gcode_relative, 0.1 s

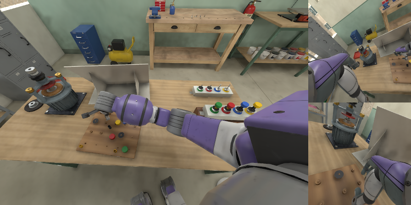R 528 98 67, -2 16 -99, 99 14 0, 26, tips 16 19 107, 17 75 107, 6 43 74, -10 40 66. L 339 382 429, 0 0 -100, -100 0 0, 96, tips 15 12 123, 21 -106 124, 4 -106 125, -12 -107 122. Base. Head -24 53. Camera 146 -30 567, 55 -25 -80, -41 -91 0

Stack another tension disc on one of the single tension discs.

T1 G91 G1 X1.3 Y19.1 Z-4.9 A0.0 B0.0 C0.0 S25.7
